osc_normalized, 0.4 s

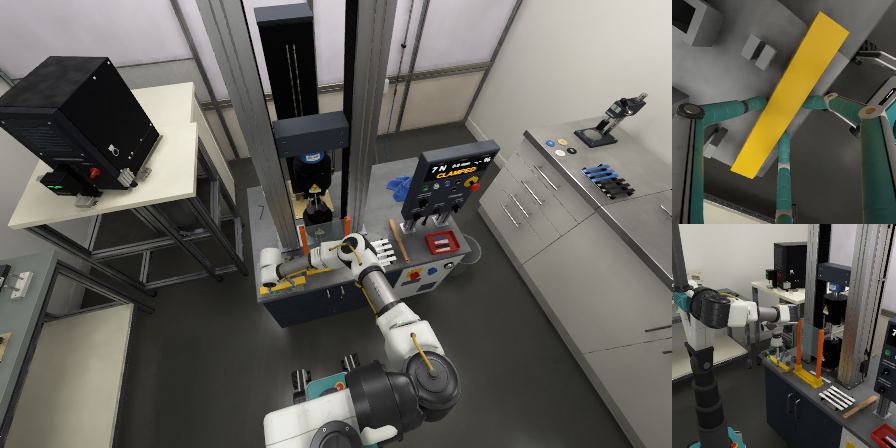R 538 103 27, 0 0 -100, -100 -1 0, 47, tips 0 -30 200, 25 15 200, -26 15 199. Base. Head -15 57. Camera 51 -21 1244, 52 -14 -84, -26 -97 0

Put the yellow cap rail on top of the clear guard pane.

[0.000, 0.005, 0.024, 0.000, 0.000, 0.000, 0.71, 0.000, 0.049, -0.014, -0.047, -0.029, -0.018, 0.047, -0.024, -0.016, 0.000, 0.000, 0.000, 0.000, 0.000]
